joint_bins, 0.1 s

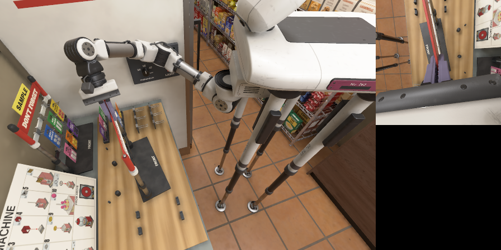R joints 31 107 -65 88 128 -100 -51, 668 206 1225, -21 35 -91, 85 52 1, 3. Torso joints 668. Base. Camera 371 592 1683, 5 -62 -78, -100 -6 -1

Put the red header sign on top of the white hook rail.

128 128 128 127 128 128 128 1 128 128 128 128
